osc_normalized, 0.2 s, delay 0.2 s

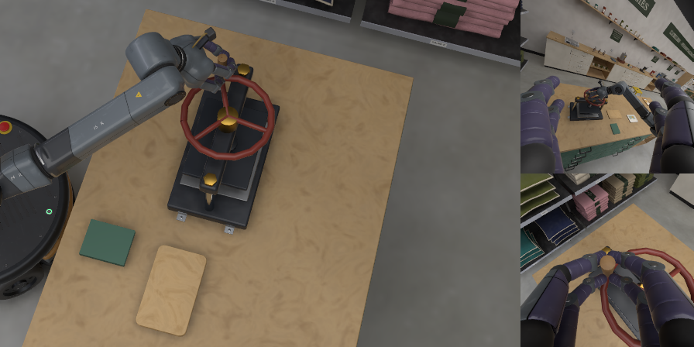R 646 -395 301, 65 6 -76, 10 -100 1, 0, tips 22 -9 175, 22 9 175, -22 11 177, -22 -10 175. L 485 16 687, 34 -93 -17, -82 -38 43, 151, tips 22 88 176, 22 -88 176, -22 -88 176, -22 88 176. Camera 139 -1211 1998, 25 30 -92, 86 -51 7

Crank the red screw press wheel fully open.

[-0.222, -0.053, 0.003, 0.002, 0.026, -0.011, 1.00, -0.003, 0.021, -0.008, 0.000, -0.023, -0.015, 0.000, -0.014, -0.006, 0.000, 0.004, 0.000, 0.000, 0.000, 0.000, 0.000, 0.000, 0.000, -1.00, 0.000, 0.000, 0.000, 0.000, 0.000, 0.000, 0.000, 0.000, 0.000, 0.000, 0.000, 0.000]
